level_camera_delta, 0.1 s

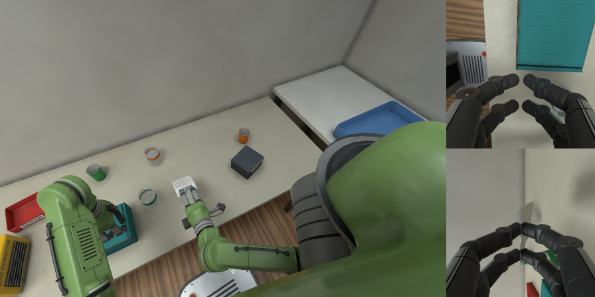R -129 662 289, -44 30 84, 14 95 -27, 0, tips 19 -4 146, 18 7 146, -18 5 146, -18 -6 145. L -349 661 168, 0 100 0, -47 0 88, 4, tips 19 10 147, 18 -10 147, -18 -10 147, -18 10 147. Base. Camera 852, 0 81 59, 100 0 0

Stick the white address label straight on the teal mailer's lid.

R500500501500500500500t500512494i500482490m500483491r500517491 L500500501500500500501i500500500m500500500r500500500 B501554500
